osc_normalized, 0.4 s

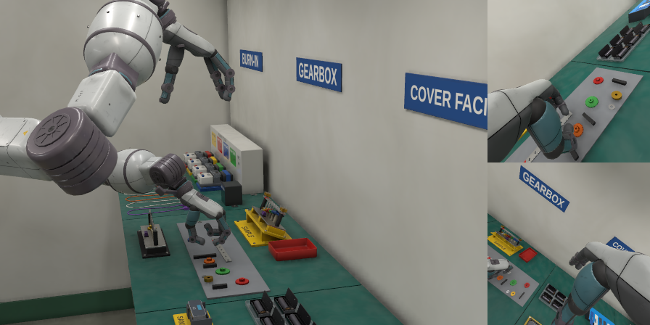R 630 -289 538, 0 0 -100, 100 0 0, 119, tips 21 -14 152, 30 130 154, 6 130 155. L 730 -5 60, 1 -5 -100, -88 47 -4, 10, tips 24 -37 134, 26 -80 136, 9 -54 93. Base. Camera 266 -1655 691, 32 92 -22, 94 -34 -2

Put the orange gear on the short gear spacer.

[0.000, 0.000, 0.000, 0.000, 0.000, 0.000, -1.00, 0.000, 0.000, 0.000, 0.000, 0.000, 0.000, 0.000, 0.000, 0.000, -0.004, 0.002, -0.174, 0.000, 0.000, 0.000, 0.83, 0.000, 0.000, 0.000, 0.000, 0.000, 0.000, 0.000, 0.000, 0.000, 0.000, 0.000, 0.000]
